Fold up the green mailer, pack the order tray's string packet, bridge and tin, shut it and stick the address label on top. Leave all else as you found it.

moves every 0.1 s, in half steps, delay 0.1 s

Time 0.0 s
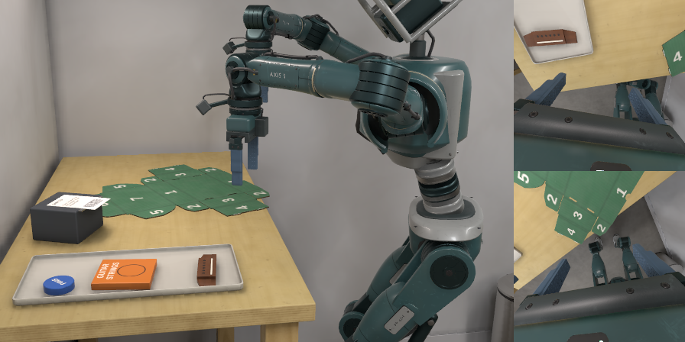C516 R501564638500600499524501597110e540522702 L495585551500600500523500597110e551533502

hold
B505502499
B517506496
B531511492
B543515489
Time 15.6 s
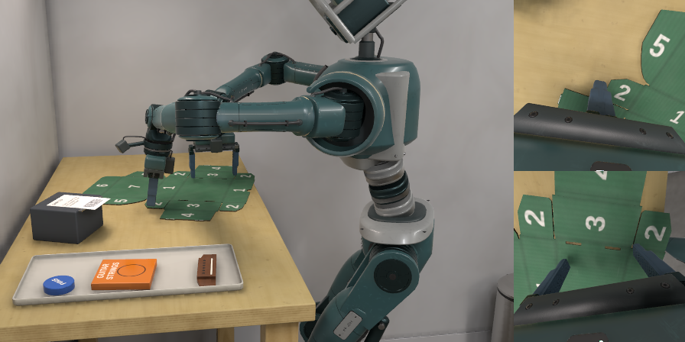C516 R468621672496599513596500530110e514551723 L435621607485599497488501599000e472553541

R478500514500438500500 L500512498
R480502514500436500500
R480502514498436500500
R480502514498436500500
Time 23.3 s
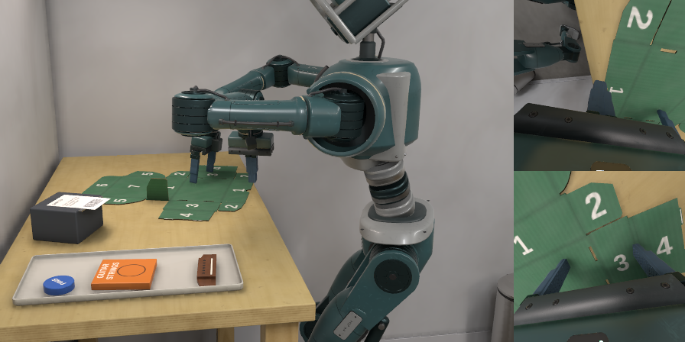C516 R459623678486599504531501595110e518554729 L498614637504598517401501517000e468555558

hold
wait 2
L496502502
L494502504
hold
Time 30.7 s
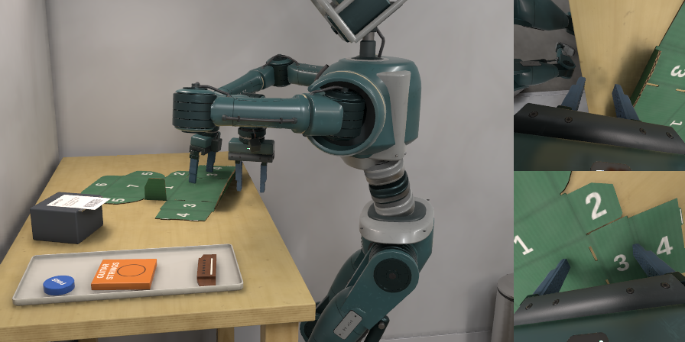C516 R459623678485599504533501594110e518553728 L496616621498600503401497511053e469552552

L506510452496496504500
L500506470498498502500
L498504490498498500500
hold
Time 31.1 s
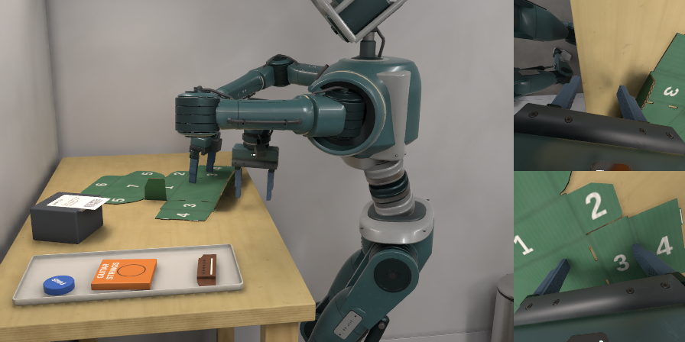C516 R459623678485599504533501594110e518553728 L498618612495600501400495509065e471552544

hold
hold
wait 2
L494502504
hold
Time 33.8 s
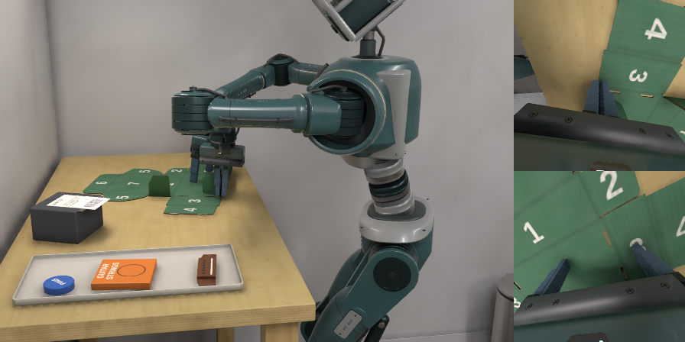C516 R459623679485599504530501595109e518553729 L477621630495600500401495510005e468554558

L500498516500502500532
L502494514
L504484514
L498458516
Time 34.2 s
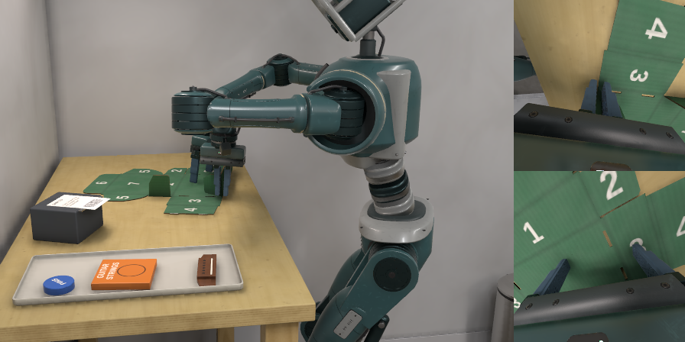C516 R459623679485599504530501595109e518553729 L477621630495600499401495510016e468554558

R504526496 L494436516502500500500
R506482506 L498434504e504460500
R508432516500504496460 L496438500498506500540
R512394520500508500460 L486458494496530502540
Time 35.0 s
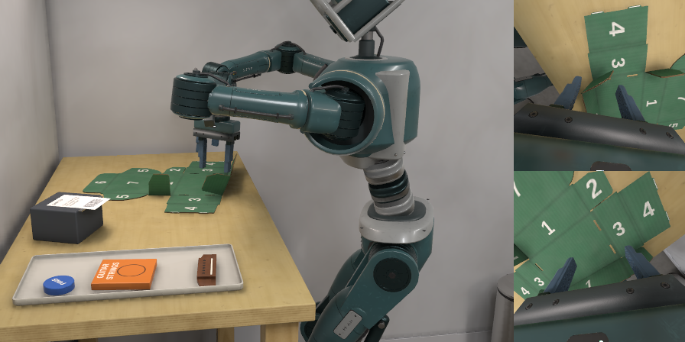C516 R465603682487599504544502590080e524543734 L472604629493600498411495545065e469546556

R574500495492572498500e532488524 L464500484492570502536
R576500495492570498500e532494524 L466502486494572502500
R576500495492570498500e532494522 L468504486494572504500
R576502493490572498500e534494522 L472508488492570504500
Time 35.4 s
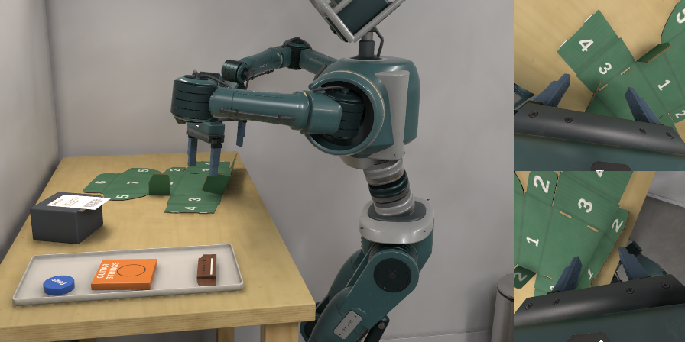C516 R481602681491600504584506555065e531541739 L464604626490599498446497584101e469546553

R574504493490572496500 L476518490492564502500
R568510495492568496500 L480556492496542500500
R558526494494562498500 L484590492498516502500
R538564496496538498500 L492578496500504502500
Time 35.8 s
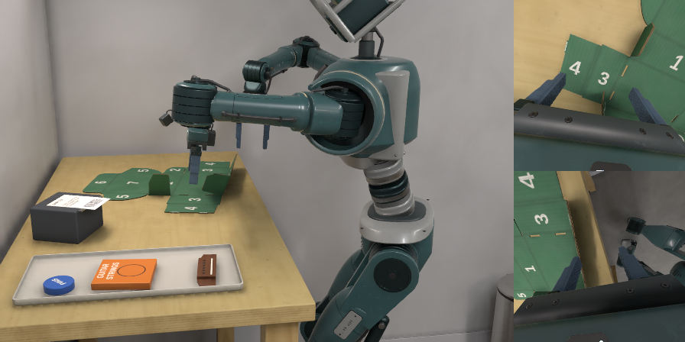C516 R497603680494600501600506504065e538540744 L459610624487599498488500599110e470550550

R520594498e492540504 L498546500
R508568500 L500526500e500504500
R502522498500500500500 L502520500
L502516500
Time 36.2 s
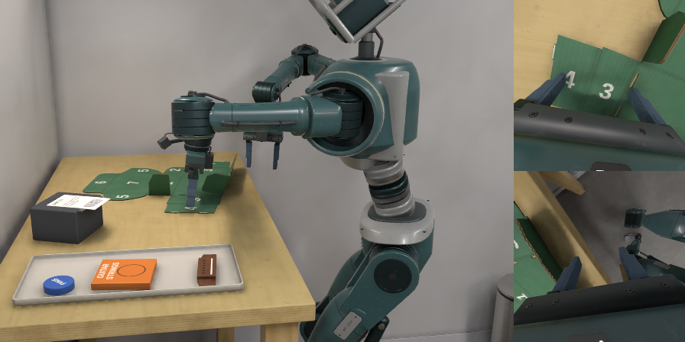C516 R503618680495600500599505487065e538547745 L457622623486599498490500599110e469555550

R500500500 L502518500
L502520500
hold
hold
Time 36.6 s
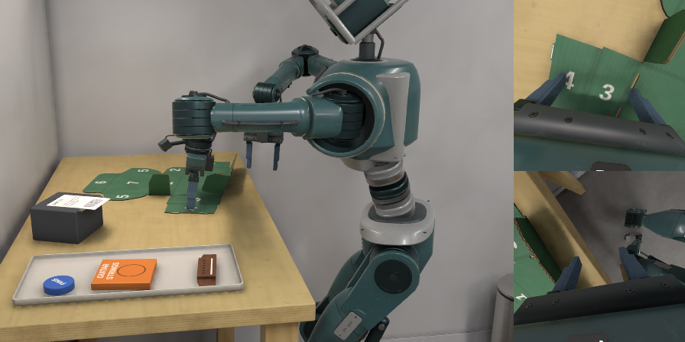C516 R503618679495600501599505487065e538547745 L457623623485599500490499599110e469555550

hold
hold
R496502502
hold
R498500502
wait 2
R486506520500498500500 L502522500
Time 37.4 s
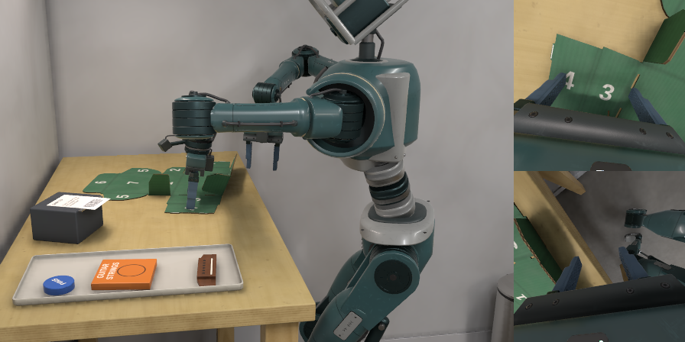C516 R503618679495600501599505487065e538547745 L457623623485599500490499599110e469555550

R474510540500494500500 L502524500
R470512546500494500500
R470512546500494500500
R470512546500492500500
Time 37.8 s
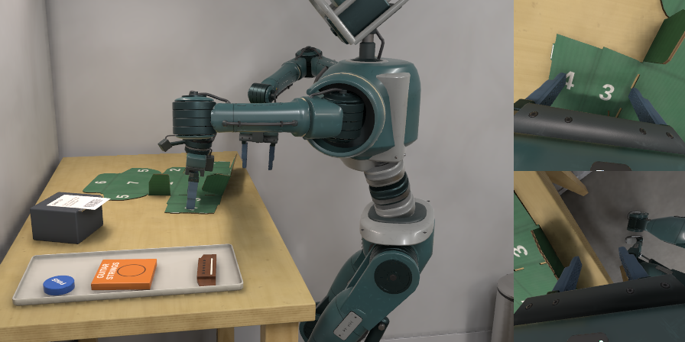C516 R499619686495600500599505490065e542549748 L457623623485599500490499599110e469556550

R468510544500492500500
R462508534
R454506524500498500500
R450504510
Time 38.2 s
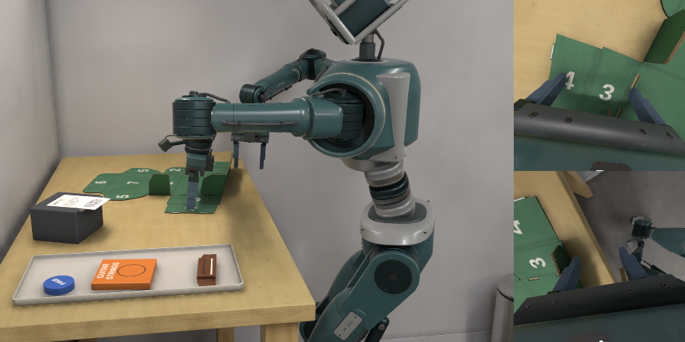C516 R492621695495600500600505495065e545550749 L457623623485599500490499599110e469556550

R448502494
R450500478e456490474
R458500466
R470500458
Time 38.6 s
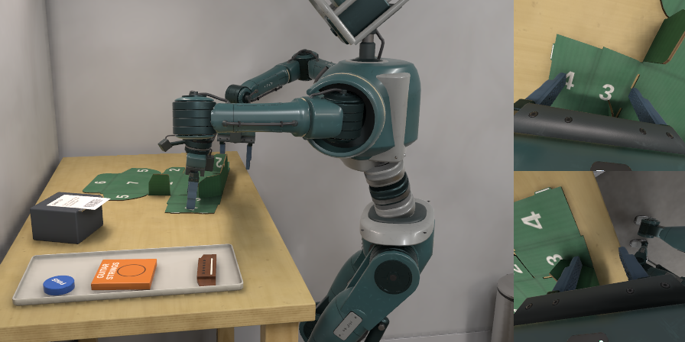C516 R482621694495600500600505495065e537550745 L457623623485599500489499599110e469556550

R482502454500500500490
R492502462
R498502472500500500460
R500500474500500500460
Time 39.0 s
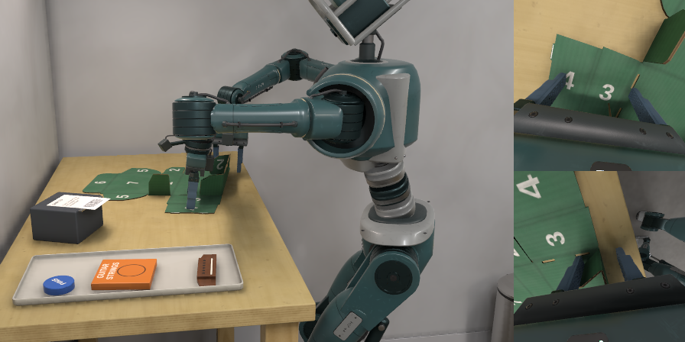C516 R478621685495600500600505495055e529549739 L457623623485599500489499599110e469556550

R498500474
R498500476
R498500482498500500490
R498500490498500500488
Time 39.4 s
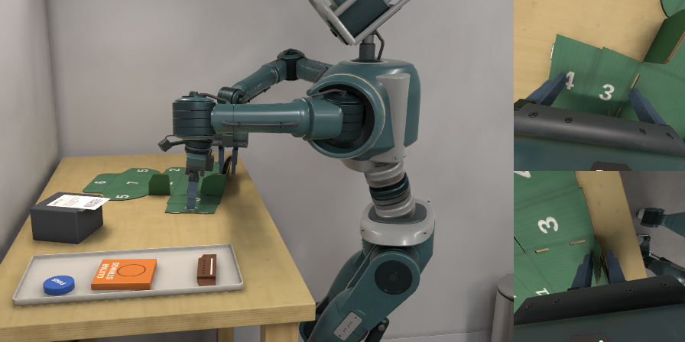C516 R478621679495600500600505495019e526549737 L457623623485599500489499599110e469556550

hold
R498502500
R502502500500500498496 L500526498
hold
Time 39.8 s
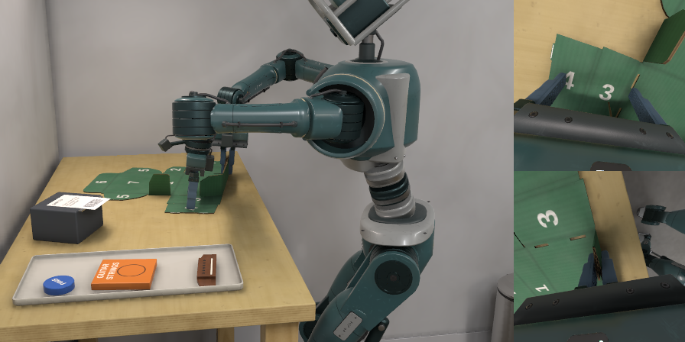C516 R478621678494600500600506495009e526549736 L457623623485599500490499599110e469556550

R502502500500498498527
R504496500
R506488500
R502466502
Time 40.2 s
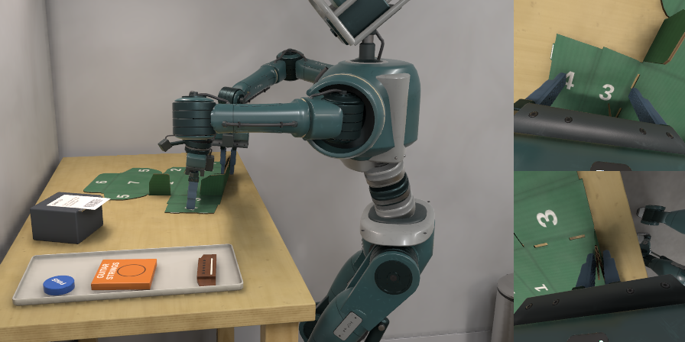C516 R478620678494600500600506495019e526549736 L457623623485599500490499600110e469556550

R500446502
R498436502
R492440506502496498464
R466464524504474500500
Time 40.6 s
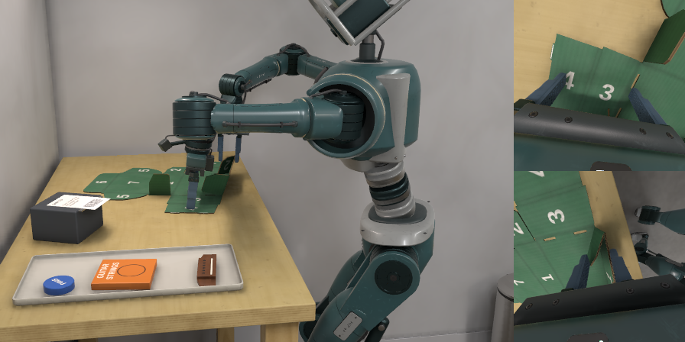C516 R479610678494600500600506496036e528544737 L457623623485599500490499600110e469556550

R442492544506448500500e494500496
R430502553508436500500e490506494
R430504553510432502500e488508492
R430502553510432502500e486510490
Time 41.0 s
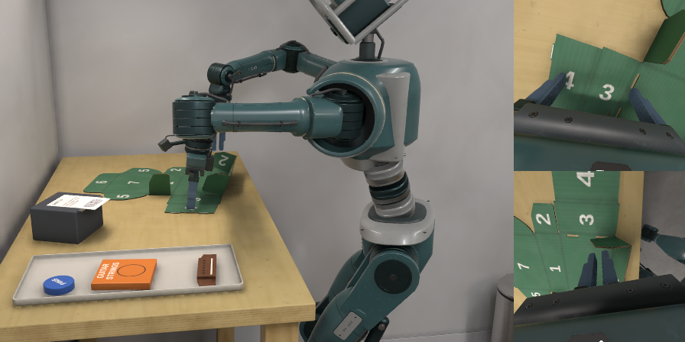C516 R469605686493600502596506528006e527543736 L457623623485599500490499600110e469555550

R428502553508432502500e482508486
R428502553508434502500
R430502553510434502500
R430502551510432502500
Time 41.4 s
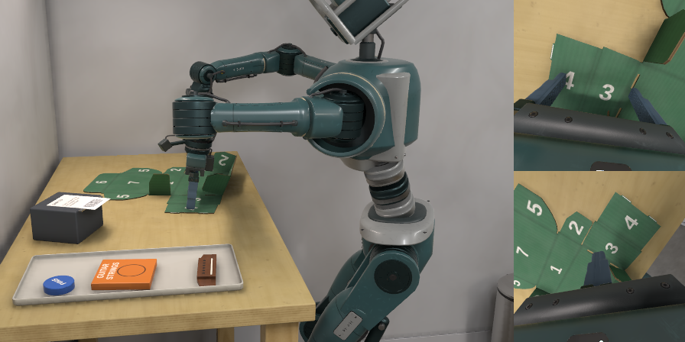C516 R454605697490599504570504572000e523545733 L457623623485599500490499600110e469556550

R434510548508434502500
R450540538506452500500
R466564524504470500500
R482550512
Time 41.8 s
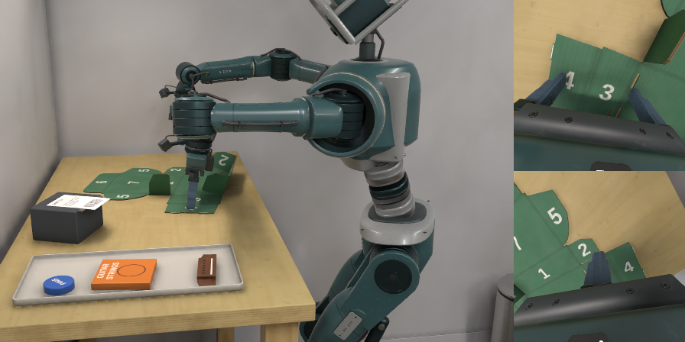C516 R441608707487599504531500595000e519550729 L457623623485599500490499600110e469556550

R494518504502496502500
hold
R498502500500500500500
R498508500
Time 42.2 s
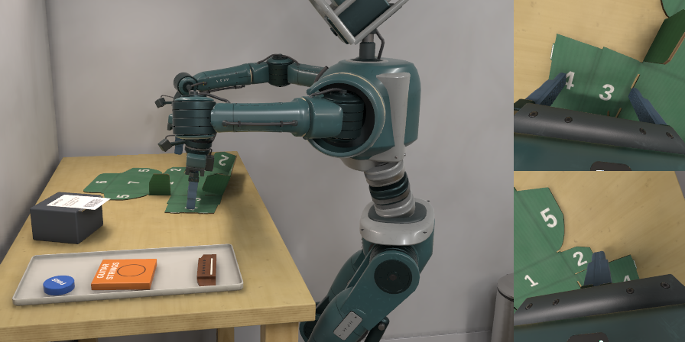C516 R439614709486599505525499597000e518553728 L457623623485599500490499600110e469556550

R498536500500502498500
R496562502
R496556502498502500500
R498532502
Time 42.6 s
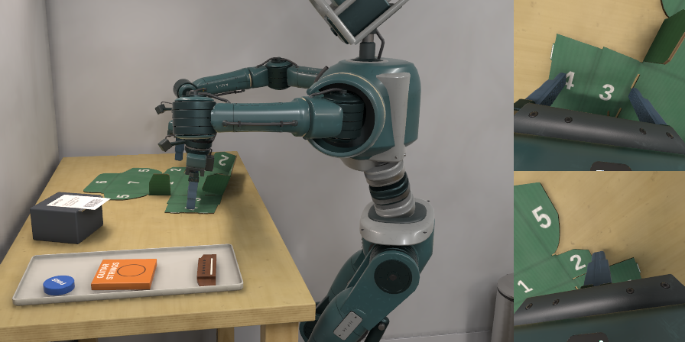C516 R439621709487599505526498597000e517556728 L457623623485599500490499600110e469556550

R498514500
R498508500
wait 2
R498506490 L500532498
R496504480 L500536498
